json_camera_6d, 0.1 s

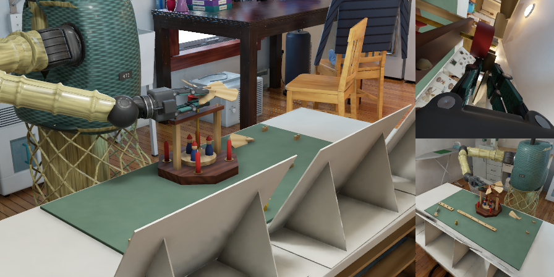R -22 -116 1658, 88 -20 43, -6 -95 -31, 21. Base. Camera 702, -2 -94 -34
{"arm": {"position": [-0.022, -0.116, 1.658], "rotation": [-0.471, -0.242, 0.848, -0.063, -0.950, -0.307], "gripper": 0.021}, "base": [0.000, 0.000, 0.000]}

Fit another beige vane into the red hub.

{"arm": {"position": [-0.019, -0.118, 1.657], "rotation": [-0.508, -0.228, 0.831, -0.073, -0.949, -0.306], "gripper": 0.013}, "base": [0.000, 0.000, 0.000]}
